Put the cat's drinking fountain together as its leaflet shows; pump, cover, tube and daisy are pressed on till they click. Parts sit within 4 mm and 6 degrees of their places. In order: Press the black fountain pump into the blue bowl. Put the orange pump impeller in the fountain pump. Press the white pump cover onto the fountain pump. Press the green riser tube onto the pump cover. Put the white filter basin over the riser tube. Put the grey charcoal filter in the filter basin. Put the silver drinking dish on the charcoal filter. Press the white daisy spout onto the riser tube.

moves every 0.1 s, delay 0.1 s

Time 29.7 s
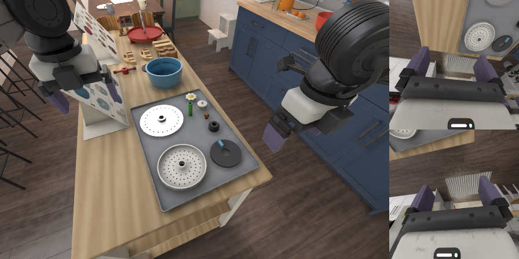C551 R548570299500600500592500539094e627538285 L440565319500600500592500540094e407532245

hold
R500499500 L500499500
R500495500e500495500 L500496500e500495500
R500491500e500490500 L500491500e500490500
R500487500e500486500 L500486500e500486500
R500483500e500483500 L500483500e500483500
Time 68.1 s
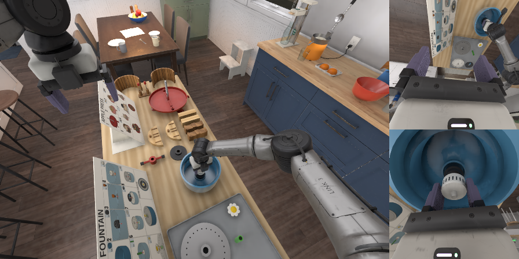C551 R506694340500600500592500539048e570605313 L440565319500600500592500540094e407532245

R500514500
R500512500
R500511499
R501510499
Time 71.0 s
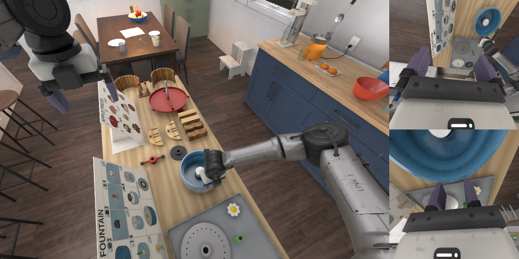C551 R518681317500600501592500539040e588596312 L440565319500600500592500540094e407532245

R524498453
R524499454
R524501453
R523503453
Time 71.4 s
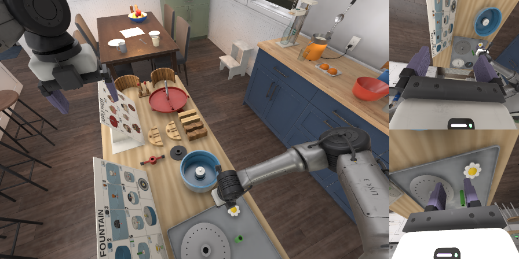C551 R529680296500600501592500539040e599596309 L440565319500600500592500540094e407532245

R523505454
R522507455
R520511460e511512490
R516513468
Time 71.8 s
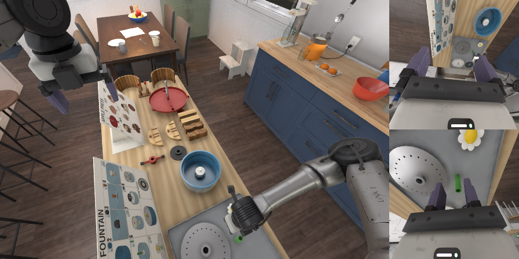C551 R539683276500600500592500539040e608601303 L440565319500600500592500540094e407532245

R510512481
R506511489
R502508496
R501504499
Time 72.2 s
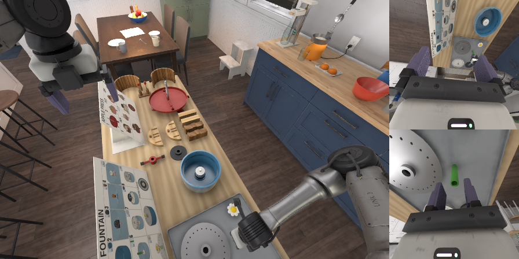C551 R543688268500600500592500539040e610606300 L440565319500600500592500540094e407532245

hold
R500501500
hold
hold
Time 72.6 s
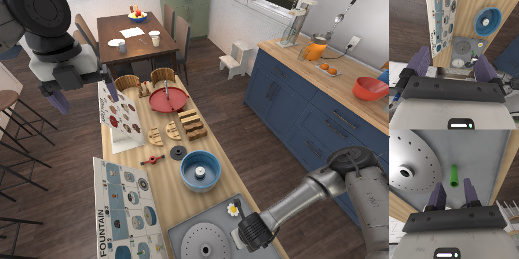C551 R543689268500600500592500539040e609607300 L440565319500600500592500540094e407532245

hold
R501506499
R501513499
R500520499
R500524500
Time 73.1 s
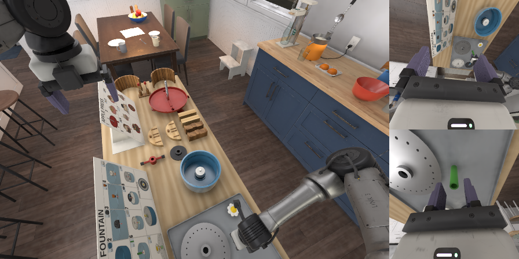C551 R544692268500600500592500539040e609608300 L440565319500600500592500540094e407532245

R500522500
R500516500
R500509500
hold
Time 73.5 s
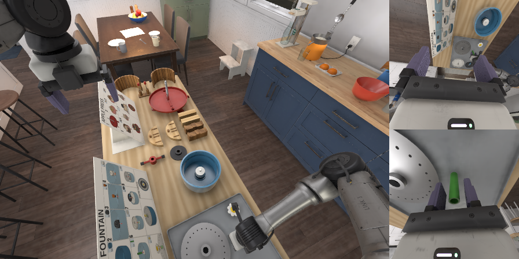C551 R543701268500600500592500539040e607613299 L440565319500600500592500540094e407532245

hold
R500500500500500500468
hold
hold
hold
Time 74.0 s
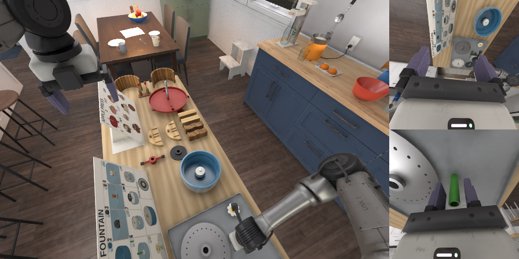C551 R543702268500600500592500539040e607614298 L440565319500600500592500540094e407532245

hold
hold
hold
hold
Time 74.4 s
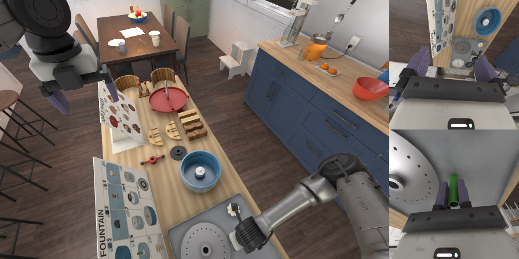C551 R543702268500600500592500539018e606614298 L440565319500600500592500540094e407532245

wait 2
R500491500
R500482501
R499475503
R496471508
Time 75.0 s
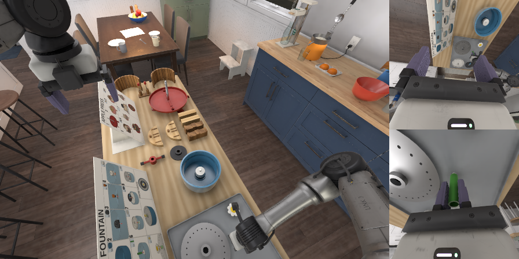C551 R543698268500600500592500539018e608612299 L440565319500600500592500540094e407532245

R488473523e497479512
R480477538e490477516
R477480545e487478515
R476481546
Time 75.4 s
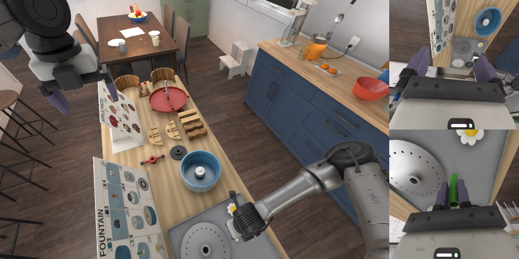C551 R538686278500600500592500539018e607603303 L439565319500600500592500540094e407532245

R476483547
R476484548
R476486548
R475487548
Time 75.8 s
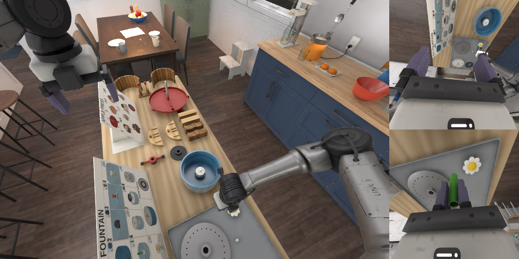C551 R528679298501600500592500539018e600596309 L440566319500600500592500540094e407533245

R475489548
R476492548e475492510
R476495548e472495509
R476500548e470501507
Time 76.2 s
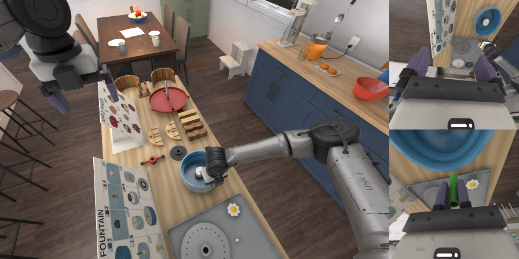C551 R516674320500600500592500539018e589592313 L440565319500600500592500540094e407532245

R478508542e469506505
R483516534
R490517521
R496515508
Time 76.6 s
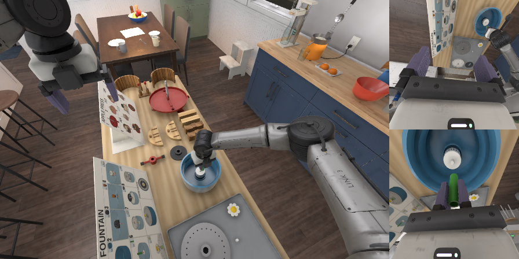C551 R507676338500600500592500539018e576594315 L440565319500600500592500540094e407532245

R499510502
R500506500
hold
hold
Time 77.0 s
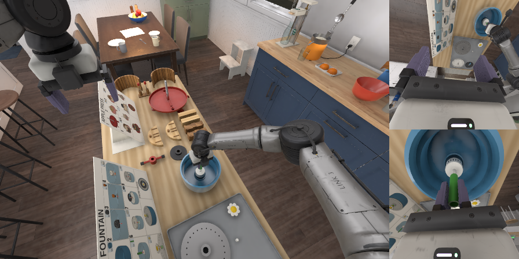C551 R505681340500600500592500539018e573597315 L440565319500600500592500540094e407532245

R500500500
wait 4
R500505500
R500510500
R500512499
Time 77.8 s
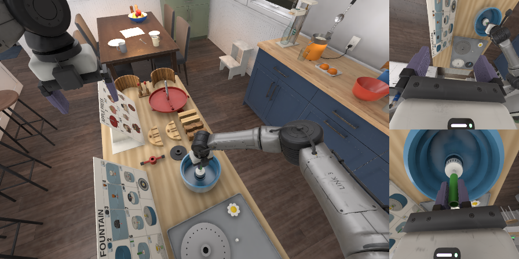C551 R505682341500600500592500539018e573597315 L440565319500600500592500540094e407532245

R500512500
R500511500
R500510500
R501509499
